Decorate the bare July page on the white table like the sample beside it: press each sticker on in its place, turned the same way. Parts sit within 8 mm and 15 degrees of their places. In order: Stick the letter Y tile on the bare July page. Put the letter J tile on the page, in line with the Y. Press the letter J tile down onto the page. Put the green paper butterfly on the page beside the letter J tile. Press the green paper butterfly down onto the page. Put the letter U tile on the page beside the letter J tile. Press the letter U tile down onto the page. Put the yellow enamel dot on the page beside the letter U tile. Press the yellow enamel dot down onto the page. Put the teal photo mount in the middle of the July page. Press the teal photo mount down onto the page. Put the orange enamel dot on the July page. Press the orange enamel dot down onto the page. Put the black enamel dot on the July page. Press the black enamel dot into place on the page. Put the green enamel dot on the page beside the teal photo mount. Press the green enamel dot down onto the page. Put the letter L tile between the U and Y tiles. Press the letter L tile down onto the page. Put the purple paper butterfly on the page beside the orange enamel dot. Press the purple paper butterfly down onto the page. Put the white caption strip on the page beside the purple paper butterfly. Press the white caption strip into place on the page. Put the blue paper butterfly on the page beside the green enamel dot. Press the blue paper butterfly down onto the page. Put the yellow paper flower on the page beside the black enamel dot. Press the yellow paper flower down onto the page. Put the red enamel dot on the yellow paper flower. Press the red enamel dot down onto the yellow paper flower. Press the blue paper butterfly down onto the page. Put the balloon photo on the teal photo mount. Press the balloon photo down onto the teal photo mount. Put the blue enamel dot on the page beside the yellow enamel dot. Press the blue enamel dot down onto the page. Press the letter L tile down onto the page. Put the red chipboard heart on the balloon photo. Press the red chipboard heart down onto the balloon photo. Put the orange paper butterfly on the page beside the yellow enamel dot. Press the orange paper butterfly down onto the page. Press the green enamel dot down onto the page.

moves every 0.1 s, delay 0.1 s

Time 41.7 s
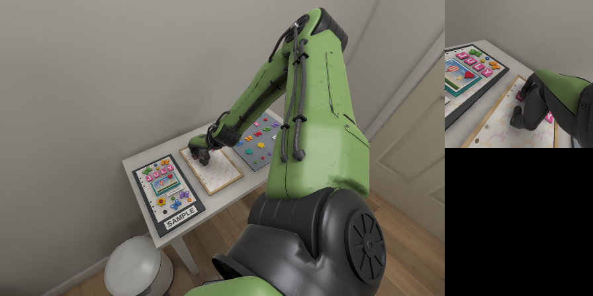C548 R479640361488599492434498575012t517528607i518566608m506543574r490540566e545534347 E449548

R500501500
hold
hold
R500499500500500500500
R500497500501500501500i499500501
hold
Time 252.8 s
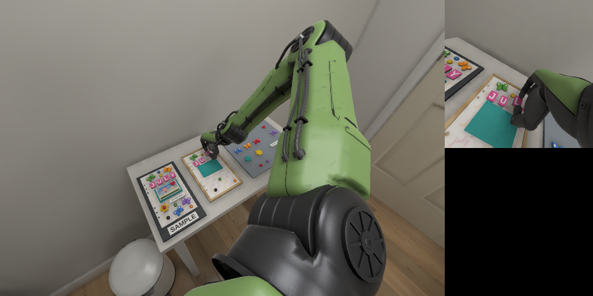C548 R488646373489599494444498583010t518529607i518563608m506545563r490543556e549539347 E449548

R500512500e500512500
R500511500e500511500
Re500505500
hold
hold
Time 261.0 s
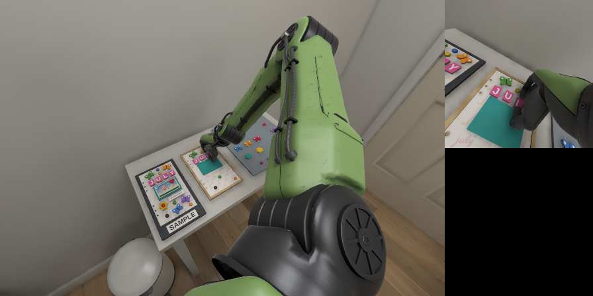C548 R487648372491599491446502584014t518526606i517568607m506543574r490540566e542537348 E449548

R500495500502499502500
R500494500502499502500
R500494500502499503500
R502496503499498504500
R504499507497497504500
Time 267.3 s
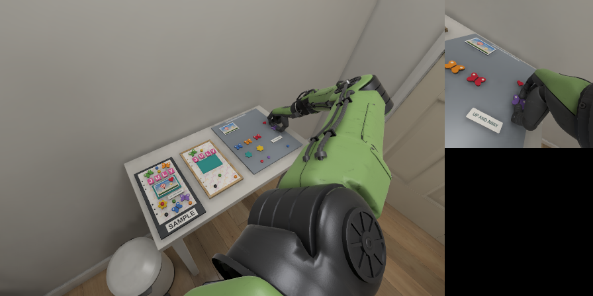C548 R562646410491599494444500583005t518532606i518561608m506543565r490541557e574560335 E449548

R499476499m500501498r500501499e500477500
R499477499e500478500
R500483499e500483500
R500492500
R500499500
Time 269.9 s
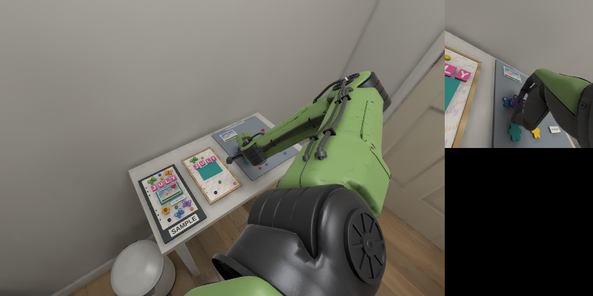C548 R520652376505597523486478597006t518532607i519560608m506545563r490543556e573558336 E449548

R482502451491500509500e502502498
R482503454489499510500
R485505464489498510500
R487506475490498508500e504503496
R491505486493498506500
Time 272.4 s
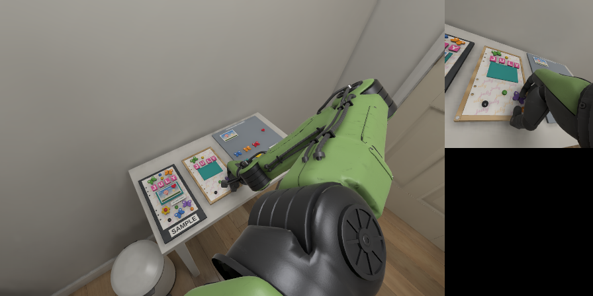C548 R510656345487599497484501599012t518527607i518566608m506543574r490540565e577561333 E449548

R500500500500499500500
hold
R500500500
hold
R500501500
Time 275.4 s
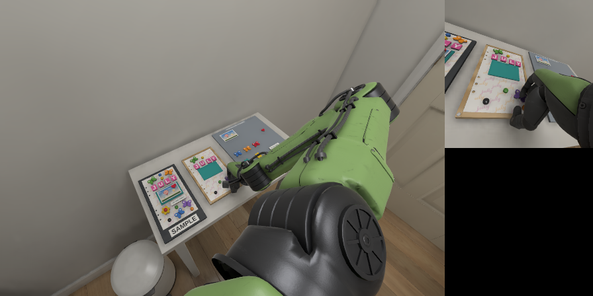C548 R509656345486599496482502598012t518527607i518566608m506543574r490540566e578562332 E449548

R500498501e495496505
R497500508501500500500e491493508
R496501515500499501500
R497503512499498501500
R499504504498498500500
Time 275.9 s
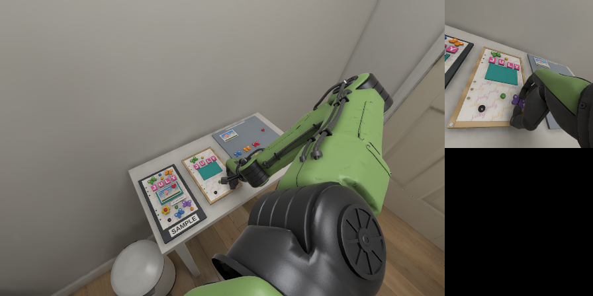C548 R508657349486599496481502598012t518527607i518566608m506543574r490540566e573558336 E449548

R501504499
R501503499499499500500
R500501499500499501500
R500500498501499501500
hold
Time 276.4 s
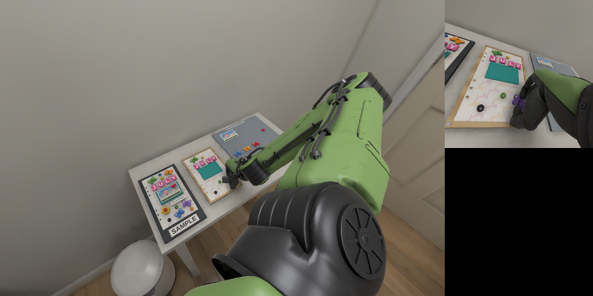C548 R509658349486599495479502598012t518527607i518566608m506543574r490540566e575559334 E449548

hold
hold
hold
R500500499
hold
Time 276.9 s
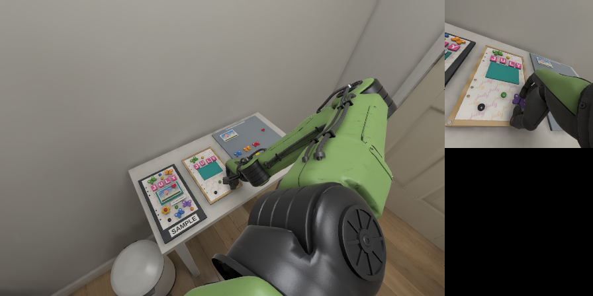C548 R509658348485599495479502598012t518527607i518566608m506543574r490540566e576560334 E449548

hold
hold
R500500499
hold
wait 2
R500499501
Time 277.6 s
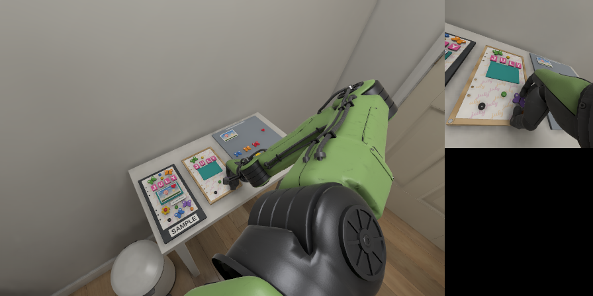C548 R509658348485599495479502598013t518527607i517566608m506543574r490540566e576561333 E449548

R499499502500501500500
R499497502
R500496501501501499500
R500495500502502499500
R500495500502503499500
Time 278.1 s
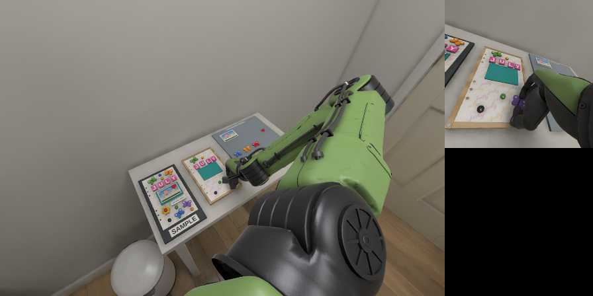C548 R509657349486599495480502598012t518527607i518566608m506543574r490540566e574559335 E449548

R499494500502502499500
R499494500503502499500
R500496500502501499500
hold
hold
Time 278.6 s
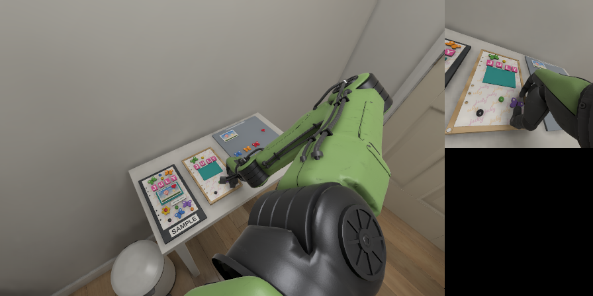C548 R509654349487599500484498599012t518527607i518566608m506543574r490540566e573558336 E449548

hold
R499497500
R500491499e498490502
R500483499e500484500
R500479500e501480499
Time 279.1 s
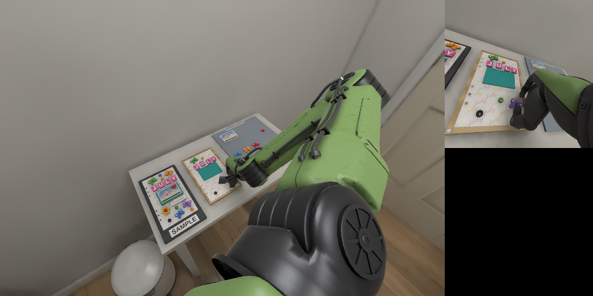C548 R508654349487599500484498599012t518527607i518566608m506543574r490540566e572557337 E449548

R500480500e501481500
R500487500e500488500
hold
R500500500
hold
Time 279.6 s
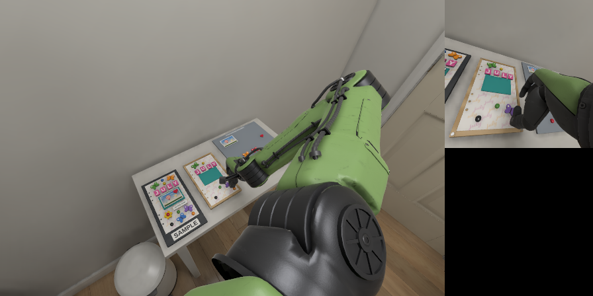C548 R509654349487599500484498599012t518527607i518566608m506543574r490540566e572557337 E449548

hold
R498503504499498501500t500501500
R496507509498496502500
R496511516497494503500
R497513521495492503500
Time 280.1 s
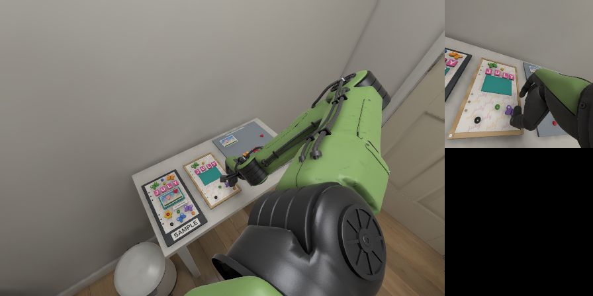C548 R507656352486599497480500598012t518528607i518566608m506543574r490540566e573558336 E449548

R499514524495490503500
R502513526494489504500
R506510527494489505500
R511507526495489505500
R516505525495489505500
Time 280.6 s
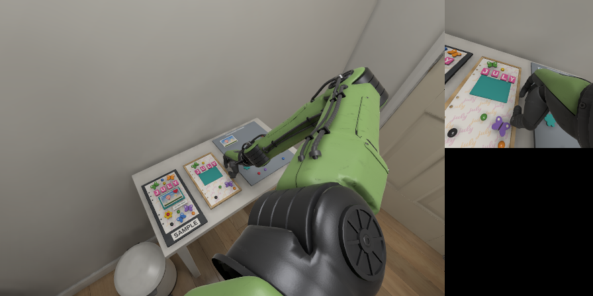C548 R509662365480597483461508592012t518528607i518566608m506543574r490540566e572557337 E449548

R520502524495489504500
R526500522496490504500
R532499520496491504500
R539498519497492503500
R544498517499493502500
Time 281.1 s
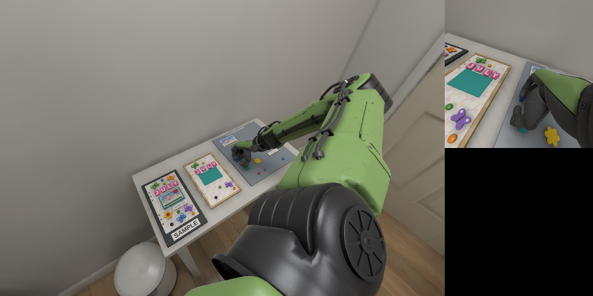C548 R523663377477593472444511582012t518528607i518566608m506543574r490540566e575559335 E449548

R546497515501495502500
R546496514502496501500
R545496514504497499500
R544497514506498498500
R538499513507500497500
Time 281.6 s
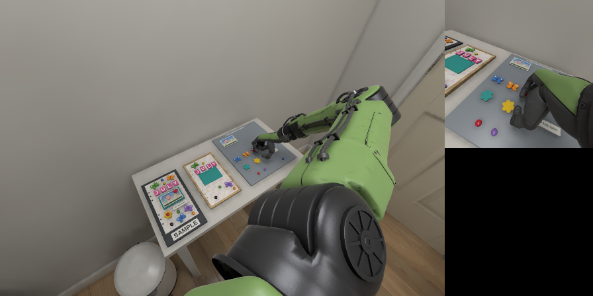C548 R546661385478594473437508577012t518528607i518566608m506543574r490540566e579563331 E449548

R531502511507501496500
R520503508506501495500
R511503505504501496500
hold
hold
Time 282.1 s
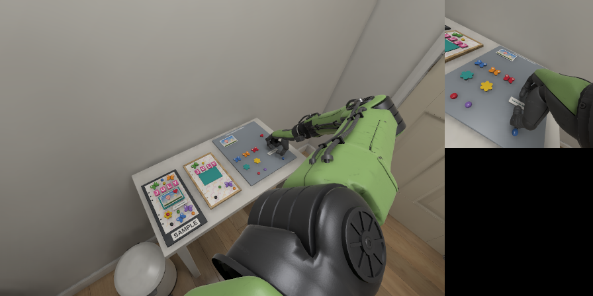C548 R561662390484597483438503578012t518528607i518566608m506543574r490540566e581566328 E449548

hold
R497506503503503497500
R495512506506506494500
R496512504506505495500
R498508501505503497500
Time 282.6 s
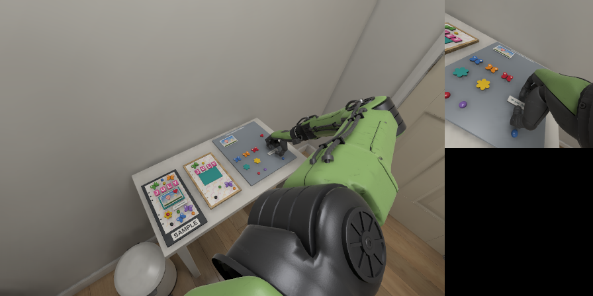C548 R560665392488599488442502581012t518528607i518566608m506543574r490540566e581567328 E449548

R499505500
R500503500502501499500
R500502500
hold
hold
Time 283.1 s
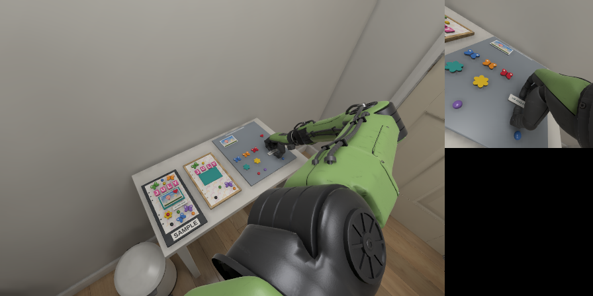C548 R560668392491599494445500583012t518528607i518566608m506543574r490540566e583568326 E449548

Rt500504500i500495500
hold
Rt500504500i501495500
Ri501494500
Rt500502500
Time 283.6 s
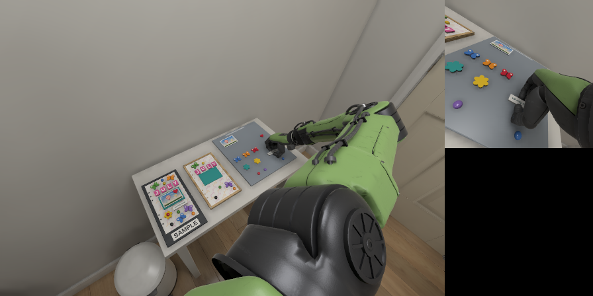C548 R560668392491599494445500583004t518532607i518560608m506543574r490540566e583568326 E449548

Rt500498499i500499499
Rt500501498i500497497m500500499r500500499
Rt501505497i501494496m500500497r500500497
Rt501508496i502493496
R500498500499499501500t500507497m500500497r500500497
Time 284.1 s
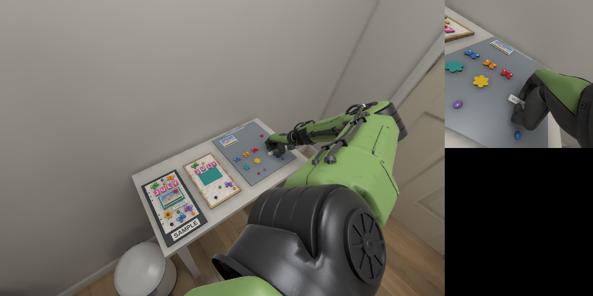C548 R560668392491599494445500583004t518533606i518559608m506543572r490540564e583568326 E449548

R500496500498498501500t500508497i501491496m500500497r500500497
R500491501496497502500m500500497r500500497
R500487501495497504500m500500497r500500497
R500490500496497503500
Rt500508496i502491495m500500497r500501497
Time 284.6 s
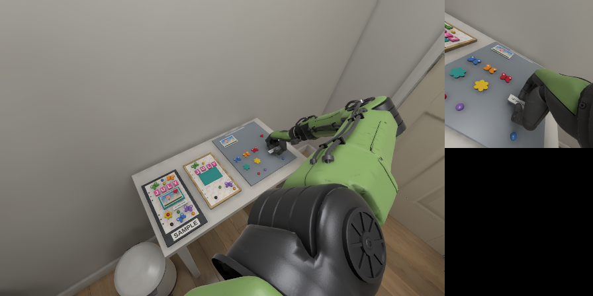C548 R560664392487598488441502581003t518533607i518558608m507543568r490540560e581567328 E449548

hold
R499500500m500500497r500501498
hold
R495497499498498501500m500501498r500501499
R488494496496496503500
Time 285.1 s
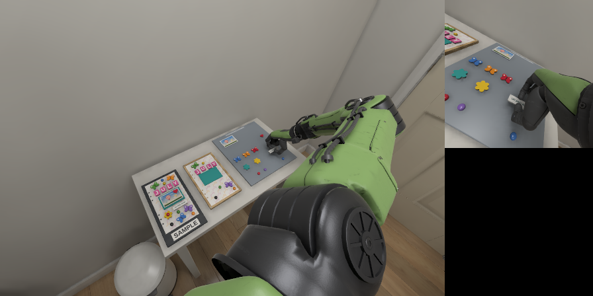C548 R559663392487598487440503580003t518533607i519558608m507544564r490541557e581566328 E449548

R478494492494495504500
R467494487493494504500m500501500r500501499
R459496484494494503500
R455497483495494502500
R454499482496495501500
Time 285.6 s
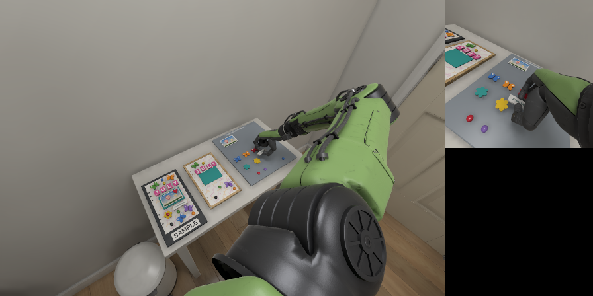C548 R540661385483595474431507572004t518533607i519558608m507545563r490543555e576561333 E449548

R453500482498497500500
R453501481
R454500479501499499500
R457500476504501498500
R460500474506504497500
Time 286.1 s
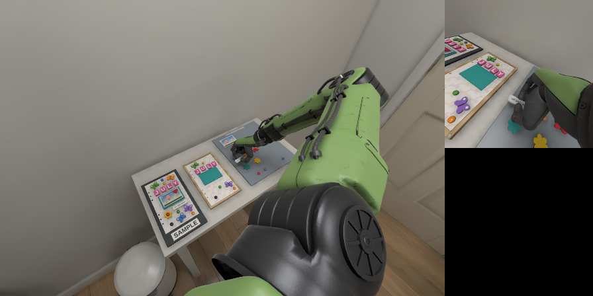C548 R516661373486596474430508571004t518533607i519558608m507545563r490543555e570556338 E449548

R466498473506506497500
R471495473507506497500
R477492473508507496500
R483489474508508496500
R489488477508507497500
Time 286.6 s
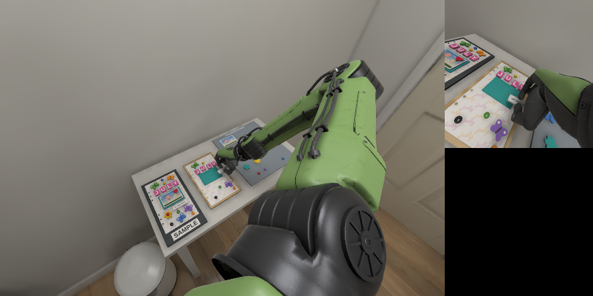C548 R501658359490599489440503580004t518533607i519558608m507545563r490543555e568553340 E449548

R494487480507506497500
R498490485505506497500
R500492490504504498500
R501496495502502499500
hold
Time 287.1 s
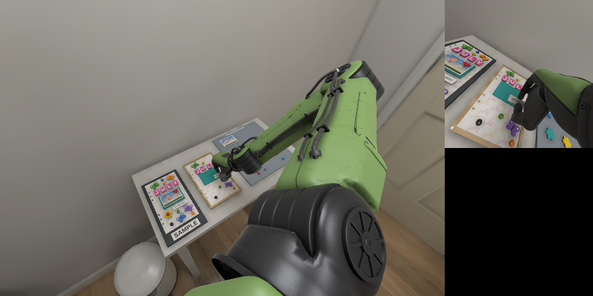C548 R500653353494600499447498585004t518533607i519558608m507545563r490543555e569554339 E449548

hold
hold
hold
R500505500e499505501
R500513500e499514500
R499521500e500520500
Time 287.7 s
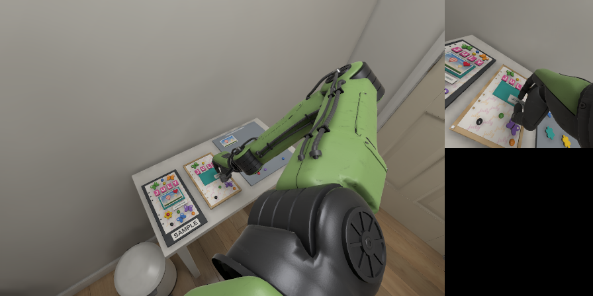C548 R500653353494600499447498585004t518533607i519558608m507545563r490543555e569555339 E449548

R499523500e500522500
R499520500e499520501
R499512500e499512501
hold
hold
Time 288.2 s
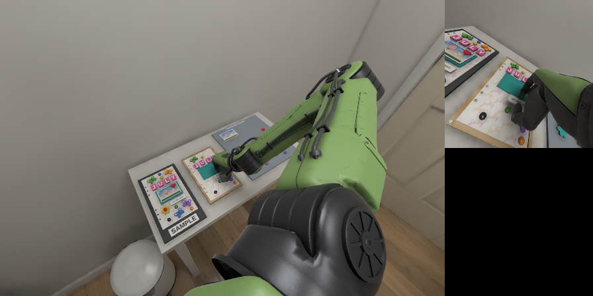C548 R500653353494600499447498585004t518533607i519558608m507545563r490543555e569554339 E449548

hold
hold
R500503500498499501500
R500506500497498502500
R500506500497498502500
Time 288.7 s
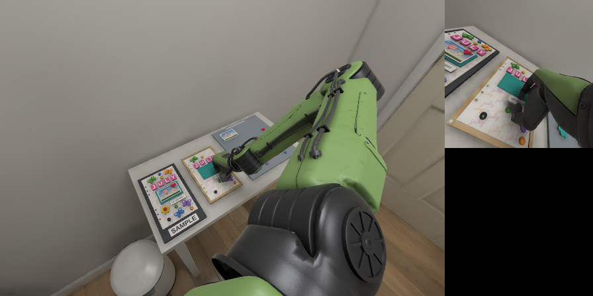C548 R500654353493600497446499584004t518533607i519558608m507545563r490543555e570555339 E449548

R500504500498499502500t500506497i501493496
Rt500502499i500498499
Rt500499500i500501500
Rt500498500i500502500
Rt500496501i500504500
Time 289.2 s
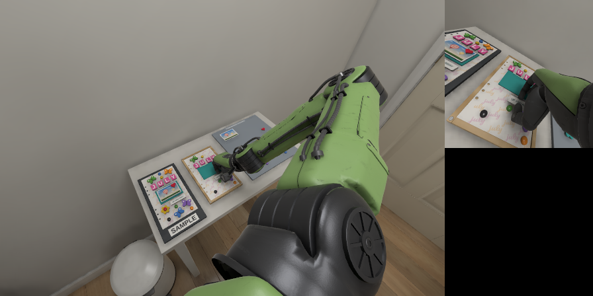C548 R500655353491599494445500583004t518533607i518559608m507545563r490543555e571556338 E449548

Rt500497500i499505500m500499503r500499503
Rt500499500m500499507r500498506
Rm500498507r500498507
Rm500500506r500499506
R500498500501500499500m500500504r500500504
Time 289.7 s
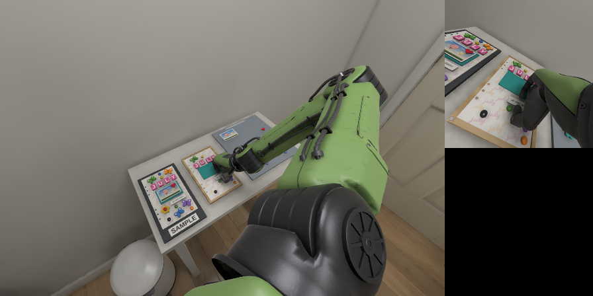C548 R500655353491599494445500583009t518529607i518564608m507543570r490541562e571556338 E449548

R500497499501502499500t499498499i500502499m500500503r500500503
R502497496500508500500
R505497492499513501500
R507498490497515502500
R507499491496514502500
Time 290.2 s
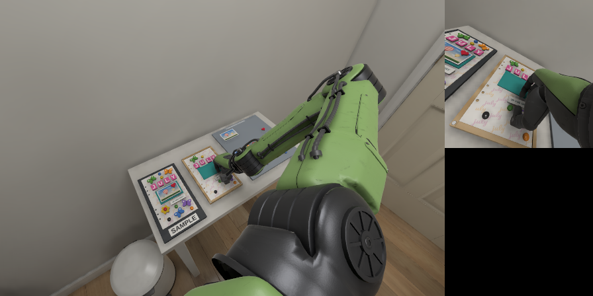C548 R501654350489599495457500590012t517528606i518566607m507543574r490540566e570555338 E449548

R504500495498509501500
R501502498499503500500
hold
hold
hold
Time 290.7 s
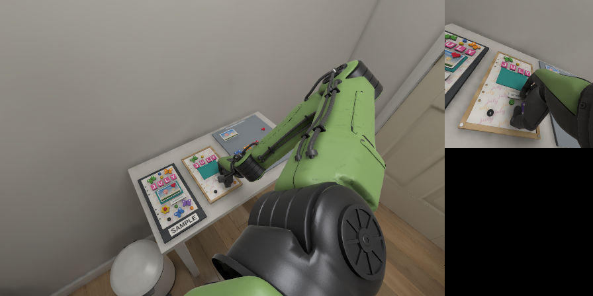C548 R502654348487599493467502594012t517528606i518566607m507543574r490540566e568554340 E449548

R499500499499499500500
R499502499498499500500
R500503500
R500503500498500499500
R500502499498500499500
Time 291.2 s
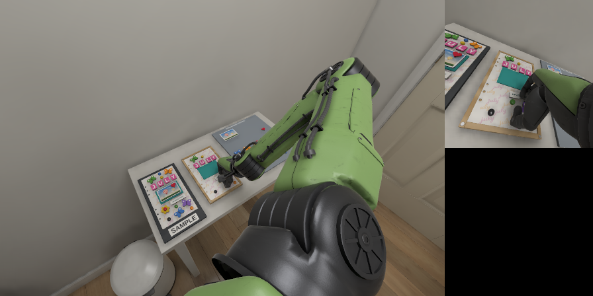C548 R502655348487599492466504594012t517528606i518566607m507543574r490540566e566553340 E449548

hold
hold
Ri499500502
hold
R500499499500500500500
R501498499501500500500
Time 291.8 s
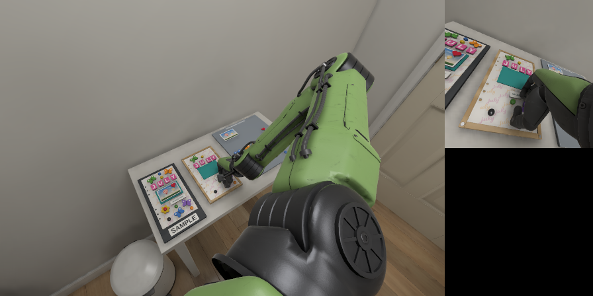C548 R502655348488599491466505594012t517528606i517566607m507543574r490540566e563551342 E449548

hold
Ri500500501
R500501500499500500500
R500502500498499500500
R500502500i500501500
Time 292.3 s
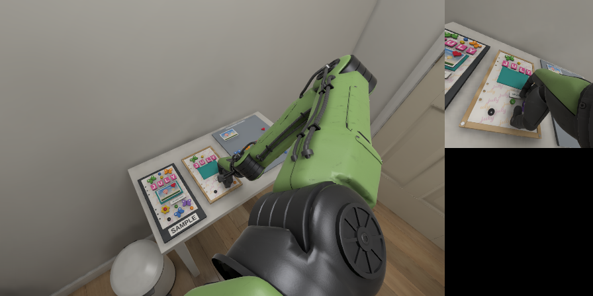C548 R502655348488599491466504594012t517528606i517565608m507543574r490540566e565552342 E449548

hold
R500500500500500500500
R500499499501501500500
R500498499
R500499500
